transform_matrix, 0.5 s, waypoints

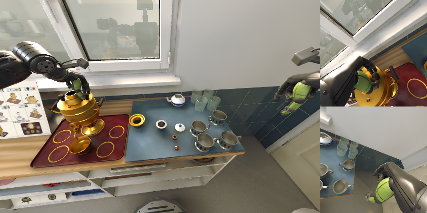R 340 -441 302, -1 -1 -100, 88 -48 0, 38, tips 15 10 124, 15 84 125, 6 43 74, -10 40 66, -22 39 60. L 553 299 243, -1 1 -100, -99 -13 1, 27, tips 15 -26 124, 24 -68 125, 6 -68 125, -10 -40 63, -22 -40 55. Base. Head -6 42. Camera 104 -9 544, 74 -7 -67, -10 -100 0
right matrix: 0.484 0.875 -0.008 0.340 0.875 -0.484 -0.008 -0.441 -0.011 -0.003 -1.000 0.302; gripper: 0.038; thumb: 0.015 0.010 0.124; index: 0.015 0.084 0.125; middle: 0.006 0.043 0.074; ring: -0.010 0.040 0.066; little: -0.022 0.039 0.060
left matrix: 0.126 -0.992 -0.014 0.553 -0.992 -0.126 0.010 0.299 -0.012 0.013 -1.000 0.243; gripper: 0.027; thumb: 0.015 -0.026 0.124; index: 0.024 -0.068 0.125; middle: 0.006 -0.068 0.125; ring: -0.010 -0.040 0.063; little: -0.022 -0.040 0.055
base: 0.000 0.000 0.000
head: -0.099 0.735

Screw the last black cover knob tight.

right matrix: 0.483 0.875 -0.008 0.341 0.875 -0.483 -0.007 -0.441 -0.010 -0.003 -1.000 0.303; thumb: 0.015 0.011 0.124; index: 0.015 0.083 0.125; middle: 0.006 0.043 0.075; little: -0.021 0.039 0.060
left matrix: 0.460 -0.888 -0.010 0.554 -0.888 -0.460 0.007 0.299 -0.011 0.006 -1.000 0.244; gripper: 0.028; index: 0.024 -0.069 0.125; ring: -0.010 -0.040 0.066; little: -0.021 -0.039 0.060
